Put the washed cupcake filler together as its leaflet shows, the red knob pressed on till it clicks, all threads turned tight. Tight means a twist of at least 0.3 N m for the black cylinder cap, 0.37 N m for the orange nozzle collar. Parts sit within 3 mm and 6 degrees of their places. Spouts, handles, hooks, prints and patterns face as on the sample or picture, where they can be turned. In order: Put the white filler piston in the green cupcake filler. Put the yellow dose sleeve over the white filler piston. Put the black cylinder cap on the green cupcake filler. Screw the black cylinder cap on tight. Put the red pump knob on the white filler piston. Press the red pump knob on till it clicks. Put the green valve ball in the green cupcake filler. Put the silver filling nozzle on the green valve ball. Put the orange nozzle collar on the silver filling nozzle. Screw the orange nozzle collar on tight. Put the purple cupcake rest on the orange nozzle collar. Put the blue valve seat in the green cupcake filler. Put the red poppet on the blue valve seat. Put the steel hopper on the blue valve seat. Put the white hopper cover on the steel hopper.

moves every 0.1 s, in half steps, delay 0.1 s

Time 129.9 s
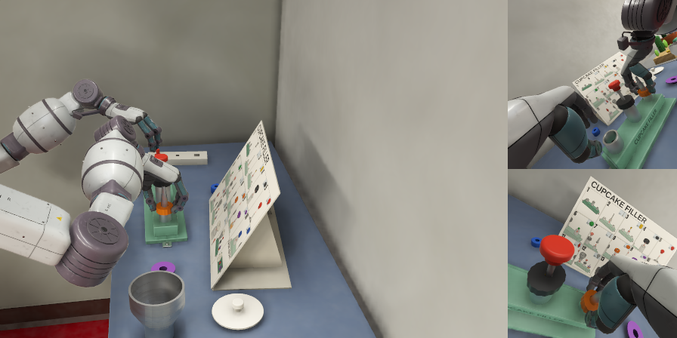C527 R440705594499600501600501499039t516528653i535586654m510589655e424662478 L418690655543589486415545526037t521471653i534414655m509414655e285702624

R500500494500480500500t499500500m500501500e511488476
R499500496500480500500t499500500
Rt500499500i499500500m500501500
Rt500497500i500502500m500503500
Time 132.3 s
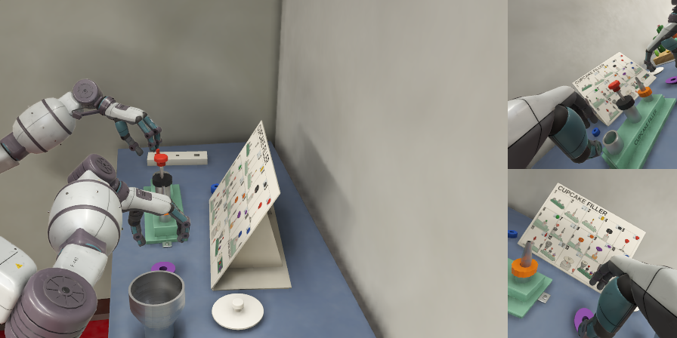C527 R445707546505600506599494514079t521508653i534607655m509608655e423655422 L418690654543589487415545526037t521471653i534414655m509414655e285702624

R503528490490500514500
R501512498494500505500
hold
hold
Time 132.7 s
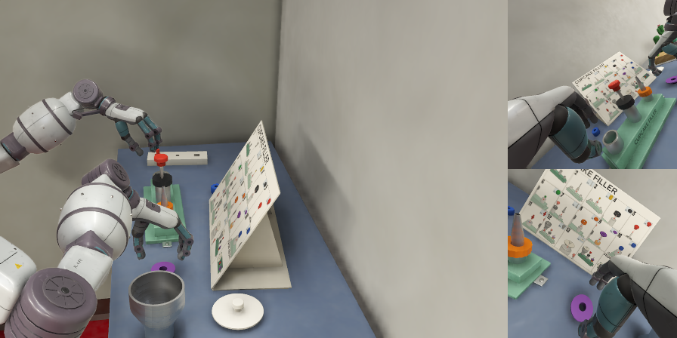C527 R445710544499600501599500514079t521508653i534607655m509608655e423656423 L418690655543589487415545526037t521471653i534414655m509414655e285702624

hold
hold
R502518501
R502536501
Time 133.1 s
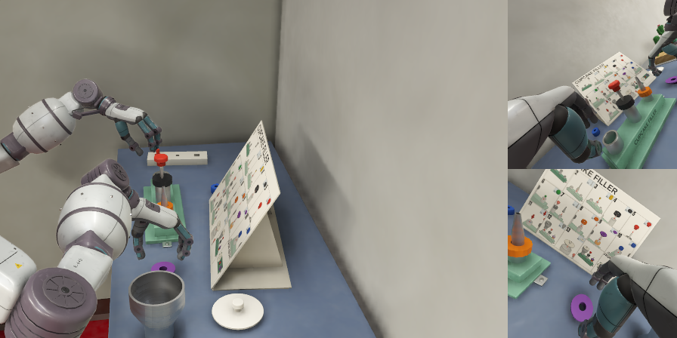C527 R446711544500600501599500514079t521508653i534607655m509608655e423656423 L418690655543589487415545526037t521471653i534414655m509414655e285702624

R502550501
R504546501e492514500
R502540501e494508500
R500534500
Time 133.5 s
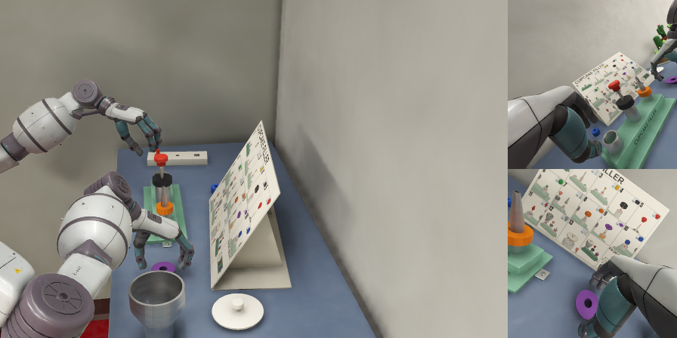C527 R446720545500600501599500514079t521508653i534607655m509608655e421659424 L418690655543589487415545526037t521471653i534414655m509414655e285702624

R500520500
R500508500
hold
hold
hold
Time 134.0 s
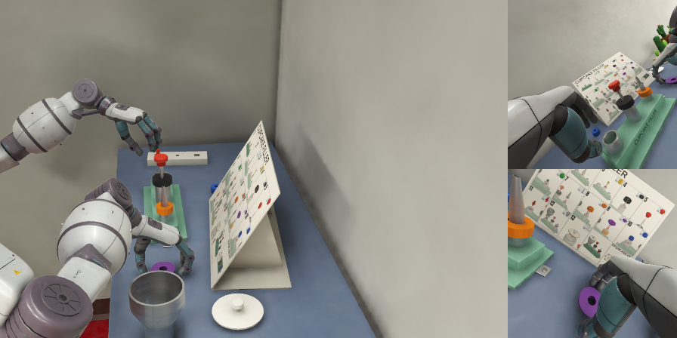C527 R446723545500600501599500514079t521508653i534607655m509608655e420660424 L418690654543589487415545526037t521471653i534414655m509414655e285702624

Rt500506500i500496500m500496500
Rt500507500i500495500m500495500
Ri500495500m500495500
Rt500505500i500495500m500495500
Rt500504500i500495500m500495500
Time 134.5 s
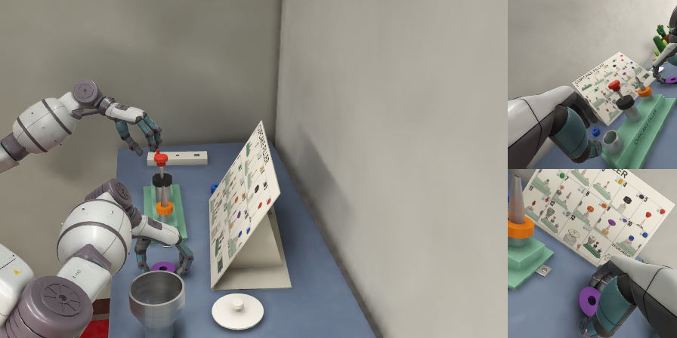C527 R446723545500600501599500514064t522516653i534601655m509601655e420660424 L418690654543589487415545526037t521471653i534414655m509414655e285702624

Rt500504500i500495500m500495500
Rt500504500i500495500m500495500
Ri500495500m500495500
Rt500499500i501500500m500495500
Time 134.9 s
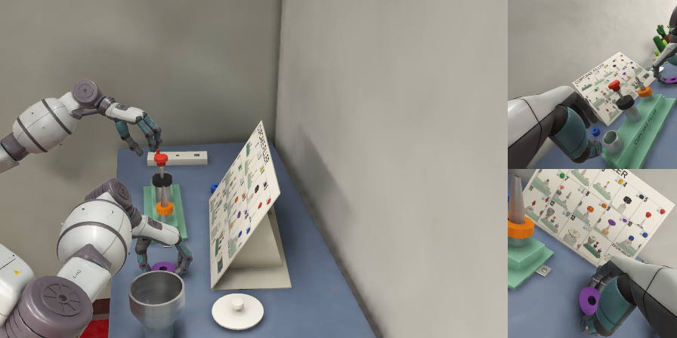C527 R446723545500600501599500514057t521518653i534596655m509595655e420660424 L418690654543589487415545526037t521471653i534414655m509414655e285702624

Ri500501500m500494500
Rt500503500i500499500m500499500
Rt500508500i499496500m500499499
Rt500512499i499494500m500498499
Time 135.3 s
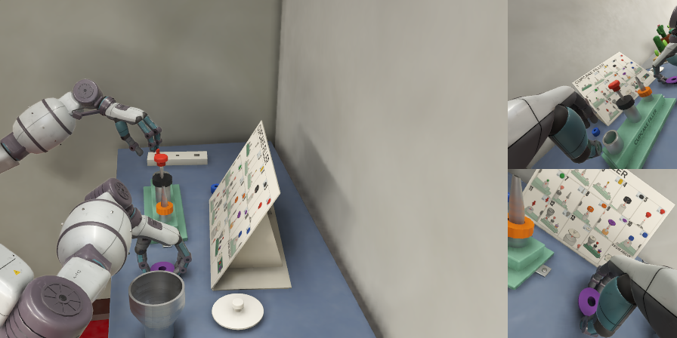C527 R446723545500600501599500514055t521519653i534595655m509595655e421660424 L418690654543589487415545526037t521471653i534414655m509414655e285702624

hold
R500488500501498498500t501510499i500494499m500494499
R500470500503496497500
R498448501507494490500
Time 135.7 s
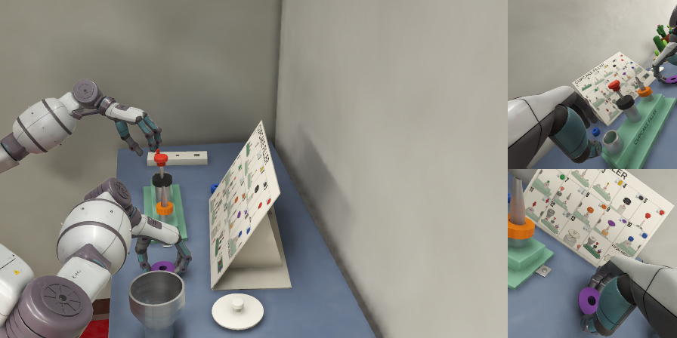C527 R446719545501600503599498516054t522520653i534595655m509594655e421659423 L418690655543589487415545526037t521471653i534414655m509414655e285702624

R495434503514492481500e500482471
R492424512518488476500e500480471
R492416520519486472500e503480478
R491412537516484474500e507484496
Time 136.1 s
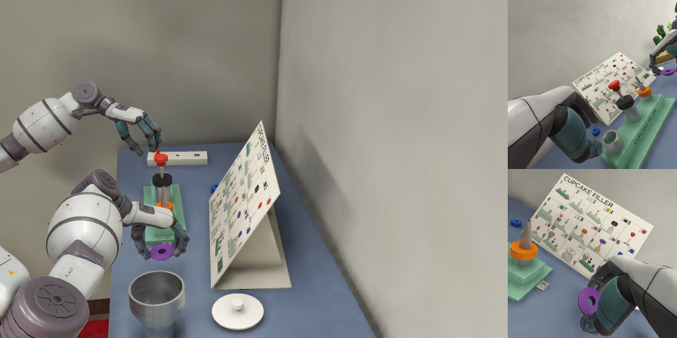C527 R446706547515598513596482522054t522520653i534595655m509594655e421656418 L418689654543589487415545526037t521471653i534414655m509414655e285702624

R489416551513482477500e514486515
R490418566508482481500e522484536
R491426577503482489500e531480557
R491434585497482497500e537474576
